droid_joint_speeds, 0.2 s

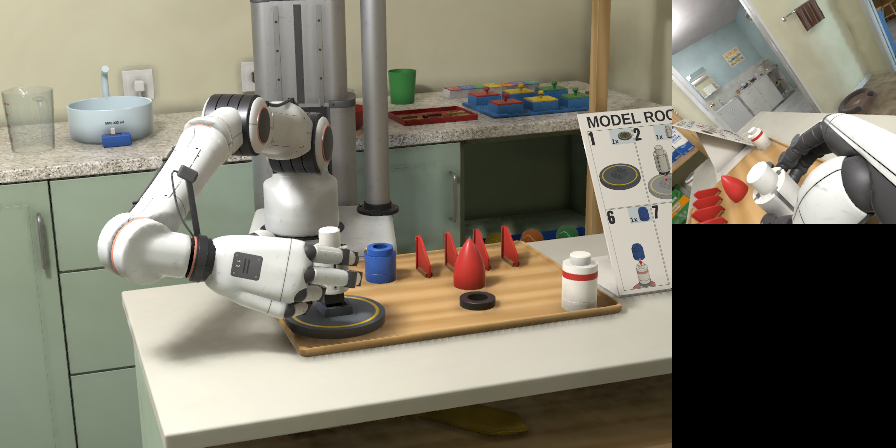R joints 15 67 41 7 144 -95, 663 68 98, -75 57 -33, 61 80 -1, 45, tips 22 33 176, 33 98 178, 9 100 178, -14 60 80, -31 60 72. Torso joints 368. Base. Camera 2207 110 602, -96 -2 -28, -1 100 -3

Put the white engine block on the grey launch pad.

[-0.01, -0.05, 0.08, 0.02, -0.04, 0.00, 0.78, 0.000, 0.000, 0.000, 0.000, 0.000, 0.000, 0.000, 0.000, 0.000, 0.000, 0.000, 0.000, 0.000, 0.000, 0.000, 0.000, 0.000, 0.000, 0.00]
